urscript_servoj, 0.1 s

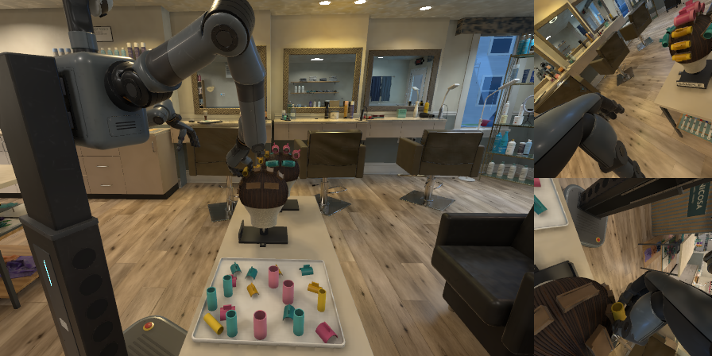R joints 16 116 -62 129 -23 21 -1, 401 -290 293, 73 10 -68, -48 78 -40, 17, tips 16 29 123, 25 64 125, 6 62 125, -14 43 56. L joints 24 48 -42 131 20 -89 62, 506 128 332, 0 0 -100, -100 0 0, 96, tips 17 13 122, 29 -106 123, 6 -107 125, -18 -107 121. Torso joints 776. Base. Camera -381 -857 568, 82 49 -30, 51 -86 -1
servoj([0.2775, 2.0183, -1.0863, 2.2499, -0.4045, 0.3641, -0.0176]) # right
rq_move(209) # right
set_thumb([0.016, 0.029, 0.123]) # right
set_index([0.025, 0.064, 0.125]) # right
set_middle([0.006, 0.062, 0.125]) # right
set_ring([-0.014, 0.043, 0.056]) # right
servoj([0.4185, 0.8299, -0.7334, 2.2904, 0.3516, -1.5518, 1.0872]) # left
rq_move(0) # left
set_thumb([0.017, 0.013, 0.122]) # left
set_index([0.029, -0.106, 0.123]) # left
set_middle([0.006, -0.107, 0.125]) # left
set_ring([-0.018, -0.107, 0.121]) # left
set_torso([0.776])
set_base([0.000, 0.000, 0.0000])

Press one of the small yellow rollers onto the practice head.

servoj([0.2891, 2.0694, -1.0781, 2.3045, -0.3904, 0.3590, 0.0007]) # right
rq_move(198) # right
set_thumb([0.016, 0.026, 0.123]) # right
set_index([0.026, 0.068, 0.124]) # right
set_middle([0.006, 0.066, 0.125]) # right
set_ring([-0.013, 0.043, 0.057]) # right
servoj([0.4156, 0.8318, -0.7317, 2.2925, 0.3515, -1.5502, 1.0870]) # left
